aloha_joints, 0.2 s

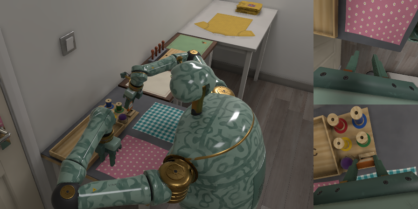R joints 119 51 -97 111 -128 94 33, 590 -231 74, 31 0 -95, 0 -100 0, 40. L joints 116 48 -78 127 150 -127 36, 433 181 131, -1 1 -100, -100 1 1, 36. Torso joints 149. Base. Camera -89 808 1004, 36 -71 -60, -89 -45 1
[2.018, 0.833, -1.354, 2.218, 2.615, -2.214, 0.629, 0.32, 2.070, 0.884, -1.698, 1.931, -2.242, 1.649, 0.574, 0.37, 0.149, 0.000, 0.000, 0.000]

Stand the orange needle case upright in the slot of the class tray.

[2.018, 0.834, -1.354, 2.218, 2.614, -2.214, 0.628, 0.32, 2.050, 0.887, -1.701, 1.933, -2.252, 1.631, 0.585, 0.27, 0.149, 0.000, 0.000, 0.000]
